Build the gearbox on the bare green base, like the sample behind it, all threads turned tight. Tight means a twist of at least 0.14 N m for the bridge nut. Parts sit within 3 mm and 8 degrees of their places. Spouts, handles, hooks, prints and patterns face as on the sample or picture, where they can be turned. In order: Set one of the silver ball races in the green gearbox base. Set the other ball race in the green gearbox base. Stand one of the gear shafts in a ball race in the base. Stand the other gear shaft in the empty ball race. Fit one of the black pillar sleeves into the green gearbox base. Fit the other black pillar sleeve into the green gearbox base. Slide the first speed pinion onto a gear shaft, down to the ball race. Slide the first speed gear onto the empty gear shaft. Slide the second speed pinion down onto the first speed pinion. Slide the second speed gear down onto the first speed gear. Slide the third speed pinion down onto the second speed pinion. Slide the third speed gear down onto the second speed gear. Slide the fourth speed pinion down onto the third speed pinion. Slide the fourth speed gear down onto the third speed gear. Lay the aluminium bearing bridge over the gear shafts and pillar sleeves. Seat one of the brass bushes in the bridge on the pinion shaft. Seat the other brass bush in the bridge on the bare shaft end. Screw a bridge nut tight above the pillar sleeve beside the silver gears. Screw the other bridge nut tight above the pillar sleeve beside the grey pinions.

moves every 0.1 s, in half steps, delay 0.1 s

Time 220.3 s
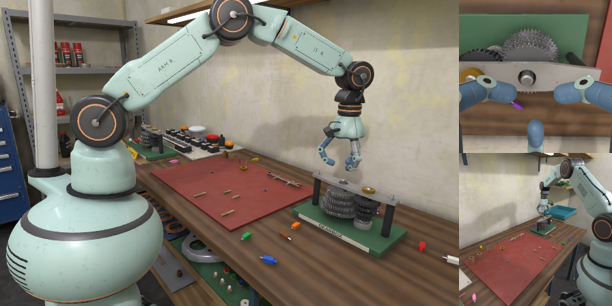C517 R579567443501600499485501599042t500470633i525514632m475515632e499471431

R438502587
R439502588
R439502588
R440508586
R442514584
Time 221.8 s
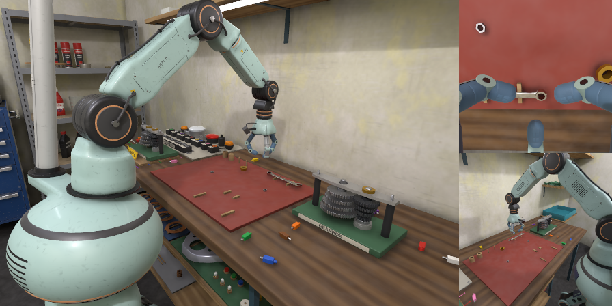C517 R528585516500600499485501599043t500470633i525515632m475515632e478470464

R442532584502500501500
R447534578
R457540562
R467544545
R482542527
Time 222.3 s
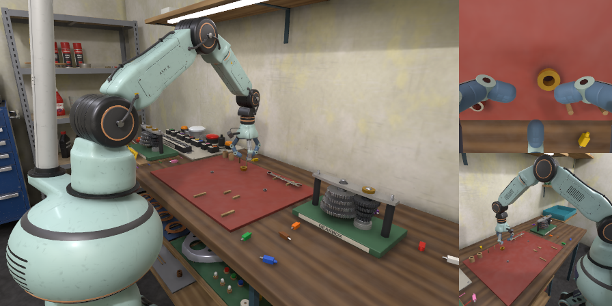C517 R515596533500600499485501599043t500470633i525515632m475515632e475479476

R493534512
R499518502
hold
R501500498
hold
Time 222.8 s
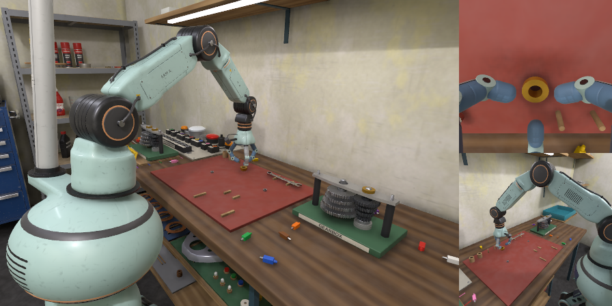C517 R515599533500600500485500599043t500470633i525515632m475515632e475482478

hold
hold
R500514500
R498528500
R498532500
R500526500
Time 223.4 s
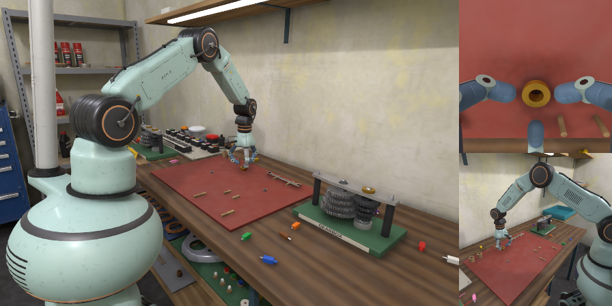C517 R515603533500600500485500599043t500470633i525515632m475515632e476485479

R500516500
hold
hold
hold
Rt500511500i491495501m509495501
Rt500504499i497499499m503498499
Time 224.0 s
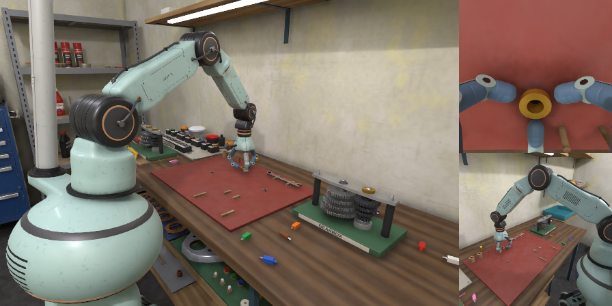C517 R515606533500600500485500599040t500472633i524514632m476514633e477486479

Rt500504500i497498500m503498500
Rt500502500i496497500m505497500
Ri497498500m504498500
Rt500503500i496498500m504497500
Rt500501498i497499498m503498498
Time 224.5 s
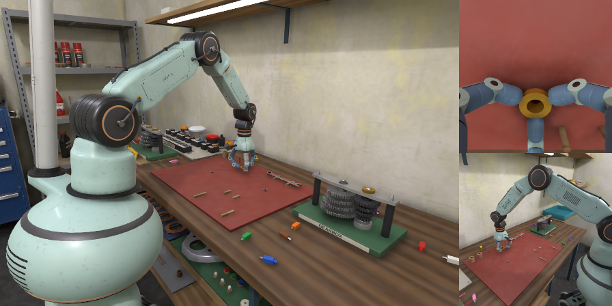C517 R515606533500600500485500599029t500477633i520511633m481511633e477486479

Rt500504496i492496495m507495495
Rt500508495i488493492m512493492
Rm512493491
Rt500508496m512494492
Rm511494493
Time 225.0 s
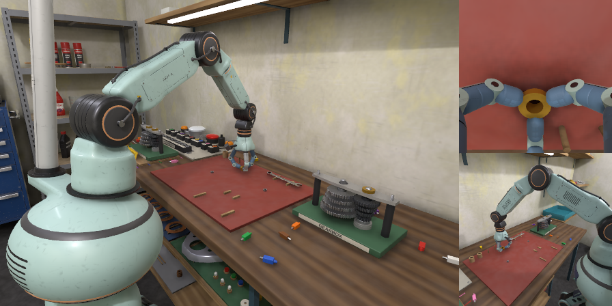C517 R515606533500600500485500599026t500478632i519510631m483510631e477486479

Rt500506497i490496495m509495495
Rt500505497i492497496m507495496
hold
R500490500
R500476500
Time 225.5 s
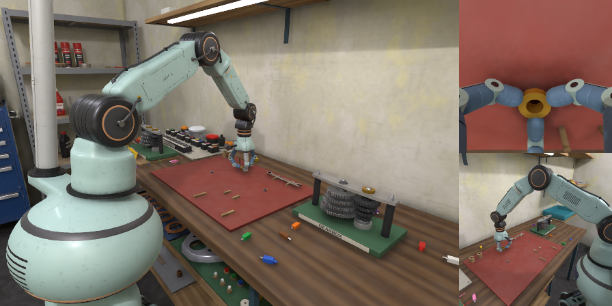C517 R515606533500600500485500599026t500478632i518510632m482510632e476485479

R502458500
R501440498
R512432481
R531436456t500506497i491496495m508495495
R544448434t500507497i490495494m509494494
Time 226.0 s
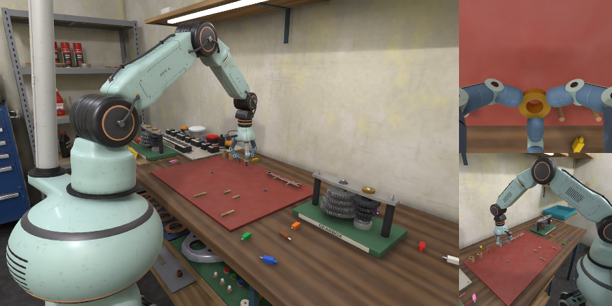C517 R517592530500600500485500599026t500478632i518510632m482510632e475475473

R552460424t500508496i489494493m511493493
R555468419
R556468417
R555468419
R555470419
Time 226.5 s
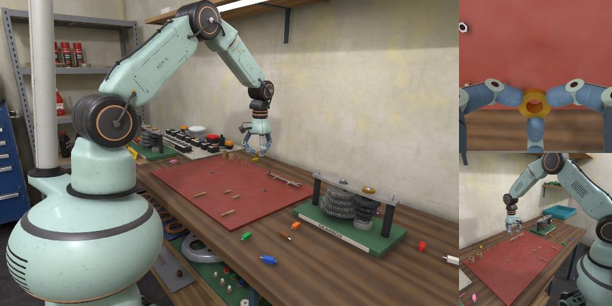C517 R533580507500600500485499599026t500478632i518510631m483510632e479467460

R555470419
R557470419
R555470419
R554468417
R555468419
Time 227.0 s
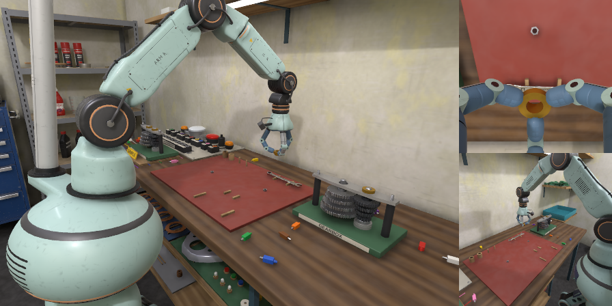C517 R549572484500600500485499599026t500478632i518510631m483510632e483463448

R555470419
R557476419
R558482416
R558488416
R558496416
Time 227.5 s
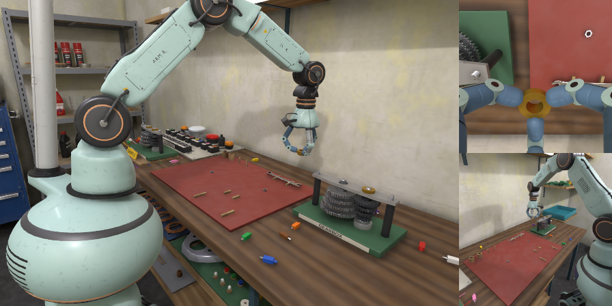C517 R565566462500600500485499599026t500478632i518510631m483510632e490464438

R558500416
R558500416
R552500424
R544502434
R535506449
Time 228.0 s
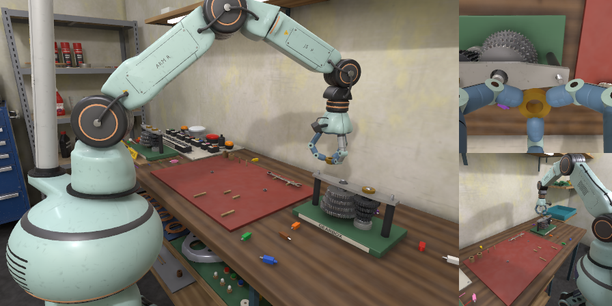C517 R579566440499600500485499599026t500478632i518510631m483510632e499471429

R525510465
R514510480
hold
R500502500500500498500
Ri488494493m510492494
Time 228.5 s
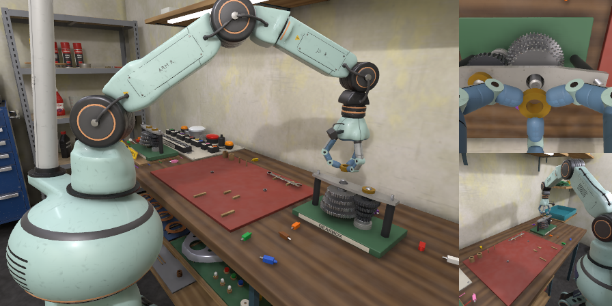C517 R583568435500600500485500599026t500478632i518510631m483510632e502473427

hold
R500506500
R500520500
R502530501
R502534501
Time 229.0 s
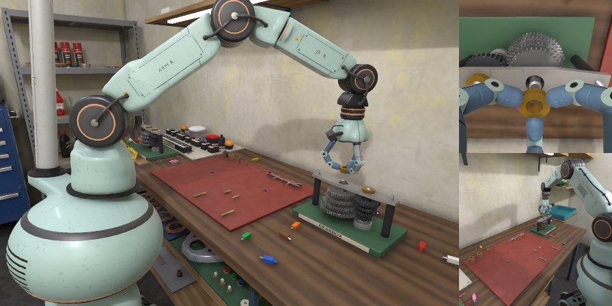C517 R583572435500600500485500599026t500478632i518510631m482509632e503475427

R500530502
R500524500
R500518500t500506496i491495494m509494494
R500514500t500505498i493496496m507495496
R500510500
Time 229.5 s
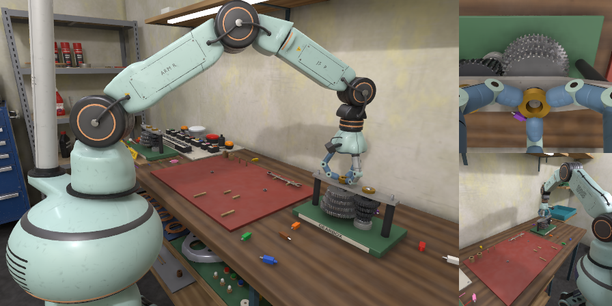C517 R583578436500600500485500599026t500477632i518509631m482509632e504477427

R500508500t500506497i491496495m508495495
Rt500507496i490495494m509494494
Rt500508496i489494494m511494493
hold
Rt500504498i494497497m506497497
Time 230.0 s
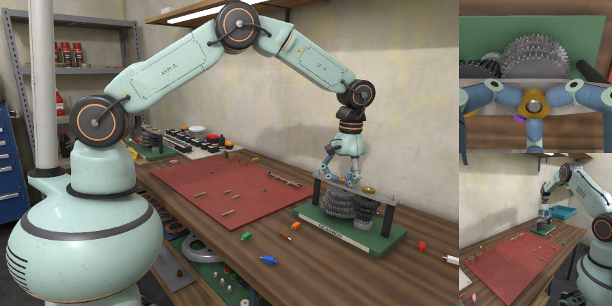C517 R583579436500600500485500599026t500477632i518509631m482509632e504478428

R500502500t500499500i499500500m500500501
R500500500t500498500i502501500m498501500
R500500500t500497500i503502500m497501500
R500492500
R500480498
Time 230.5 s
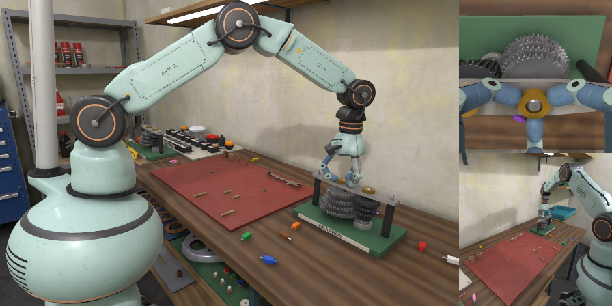C517 R583578436500600500485500599031t500475632i520511631m480510632e504477428

R500476498m498501500
Ri501501501m498502501
Rt500500501
Ri501501501
Rm500501500
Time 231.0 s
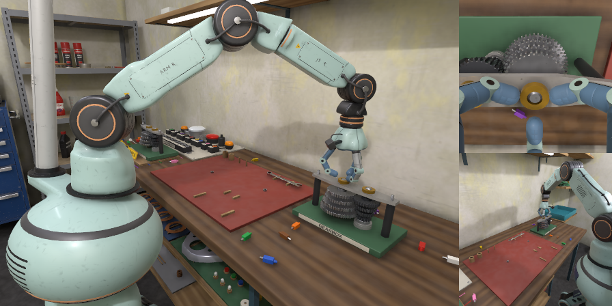C517 R583575435500600500485500599035t500474633i522513632m478513633e503476427

hold
Ri500501500
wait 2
Rt500512500i490494500m510494500
Rt500507497i491495496m509495495
Rt500503500i497498500m503498500
Rt500502500i496498500m504498500
Rt500501501i498499502m502499502
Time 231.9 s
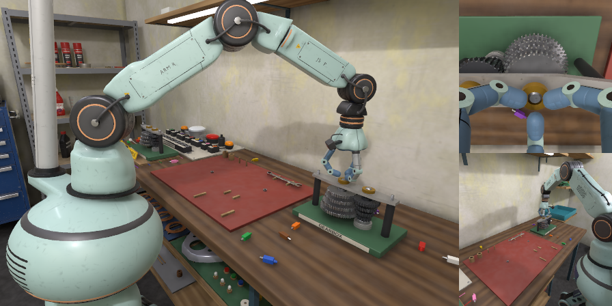C517 R583575435500600500485500599021t500480632i515509632m484509632e503476427

Rt500503500i497498501
Rt500504500m502499500
Rt500510494i487492490m513492490
Rt500503500i499500500m501500500
Rt500506496i490494493m510495494
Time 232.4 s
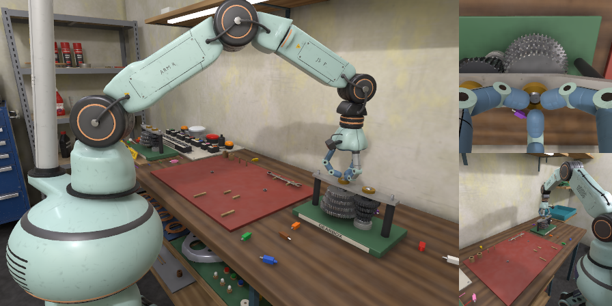C517 R583575435500600500485500599001t500489629i507504628m493504628e503476427

Rt500497503i505503504m495503504
Rm496502503
hold
Ri503502502m497502502
R500506500
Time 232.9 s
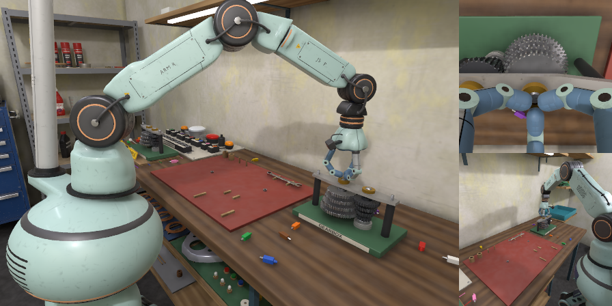C517 R583575435500600500485500599010t500487632i511506632m489506632e503476427

R500514500
R500520500
R500522500
R500528500t500499501
R500536500t500499502
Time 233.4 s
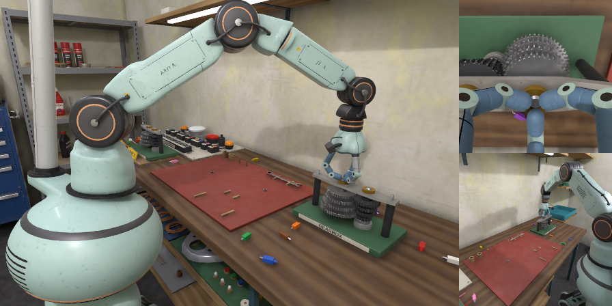C517 R583577435501600500485500599011t500487631i512507631m489507631e504477427

R500538500t500501501i498499501m502499500
Rt500502500i496498499m504498499
Rt500503500i495497499m505497499
Rm506497498
Rt500504500i494496499m506496498
R500526500t500502500i497498499m503498499
R500510500t500499500i499500500m501500500
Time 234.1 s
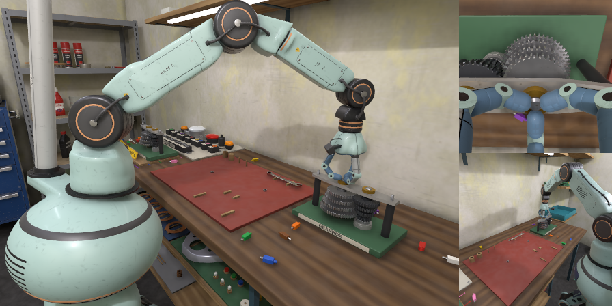C517 R583578435501600500485500599011t500486630i512507630m488507630e504477427

R500494500t500498500i502501500m498501500
R500478500t500497500
R491462506500496500500m497502500
R476454520500488500500t500497501i503502501m497502501
R458462539498482500500t500497502i503502502m497502502
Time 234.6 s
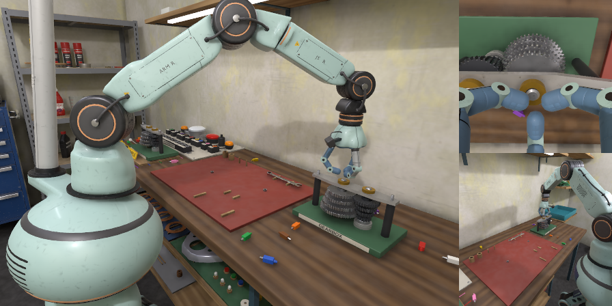C517 R581571437500600500481500598017t500483630i514508630m486508630e501473428

R437478556498478500500i503502502m497501502
R427492565500474502500t500498502i502501502m498501502
R422498570500472502500
R422502570500474500500
R422502570500474500500
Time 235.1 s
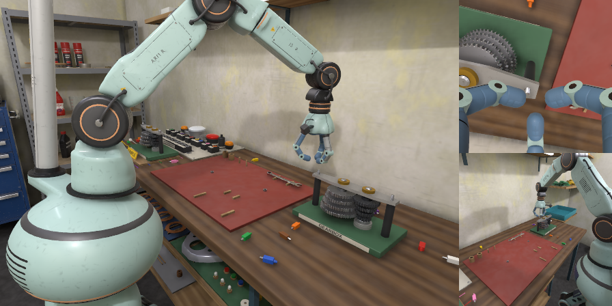C517 R561568454501600499459501591023t500480633i517510632m483510632e488461436

R422508570500472502500
R423516567500474502500
R425524567500474502500
R425530567500474502500
R425532567500474500500
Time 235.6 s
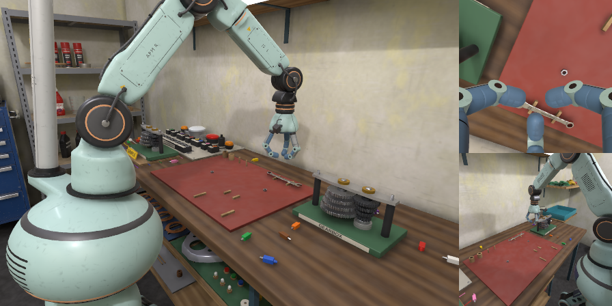C517 R538574475500600499435501576023t500480633i517510632m483510633e478456443

R425532565502474500500
R425532567502472501500
R427532566500472502500
R427532566500474502500
R427532565500474500500
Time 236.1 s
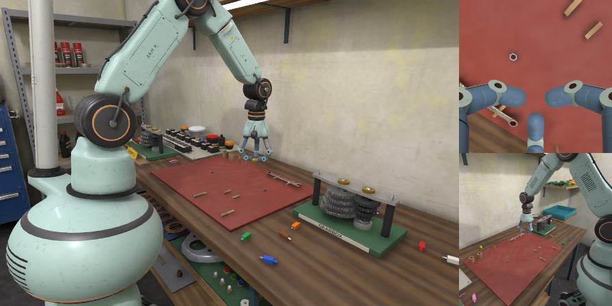C517 R519582491500600500419500559023t500480633i517510632m483510633e471457453

R427532565500474500500
R425532567500474502500
R427532566502474501500
R425532567502474501500
R425532565500474500500
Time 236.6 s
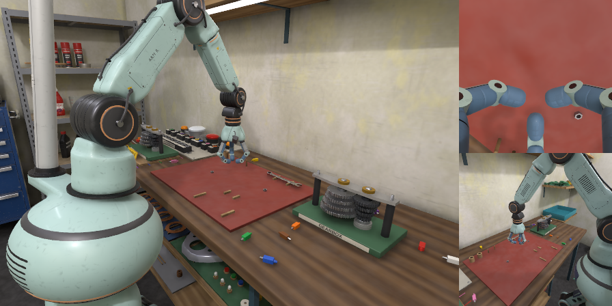C517 R499590509500600500407500537023t500480633i517510632m483510633e466461464

R427532565500474500500
R436530558502474501500
R446532550502472501500
R461530536500474500500
R476528522500474500500
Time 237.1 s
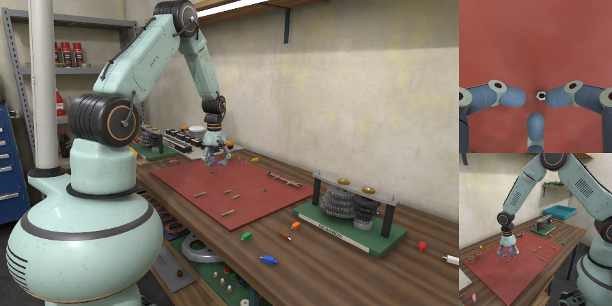C517 R482600524501600499400501510023t500480633i517510632m483510633e460467475

R486522511500480502500
R495510503502490501500
R500502500
hold
hold
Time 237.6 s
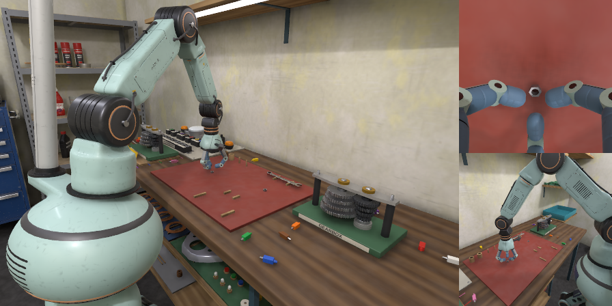C517 R481602525500600500400500503023t500480633i517510632m483510633e460469476

R502512500500494500500
R502526500500488500500
R500530500
R500526502500496498500
R500516500
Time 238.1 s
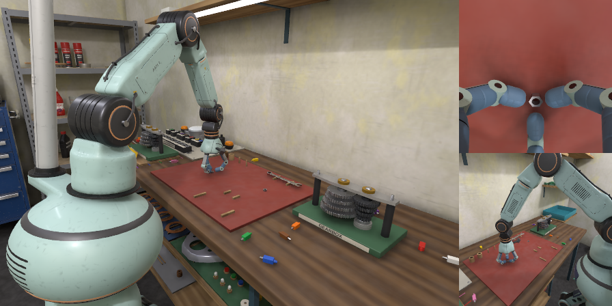C517 R481608525501600500400501496023t500481632i517510632m483510632e461473479

R500504500500500500500
hold
Ri501500501
Rt500505501i496498501m504498501
Rt500505500
Rt500505500
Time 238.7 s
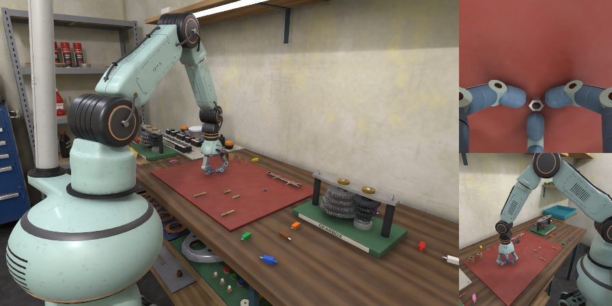C517 R481608525500600500400500496018t500484633i515509633m485509633e461473479

Rt500504500i496497500m505497500
R500504500t500504500i496497500
Rt500504500i496497500m504497500
Rt500499500i499500500m501500500
Rt500503497i495497496m505497496
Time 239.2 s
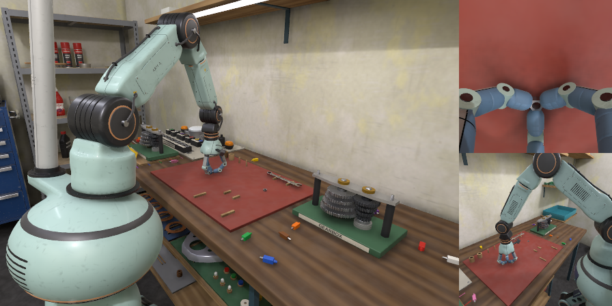C517 R481608525500600500400500496010t500487633i512507633m489507633e461473479

Rt500506495i491495493m509495493
Rt500509494i488493491m512493491
Ri489494492
hold
hold
R500494500
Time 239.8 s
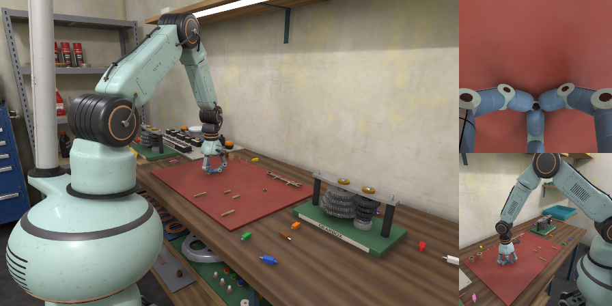C517 R481608525500600500400500497008t500489631i511506631m490506632e462473479

R502484500
R505474497
R510468489
R524466478
R539462466
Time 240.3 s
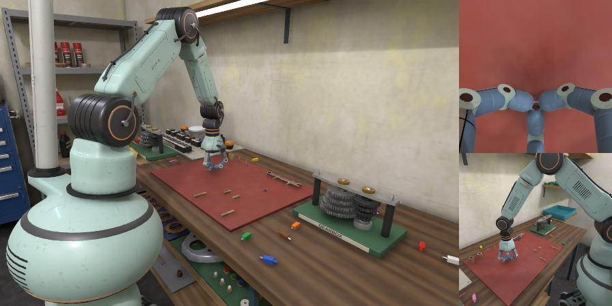C517 R485600522500600500400500497008t500489632i511506631m490506632e461468475

R555462454498502500500
R567464445
R574466437
R575466435
R576466437
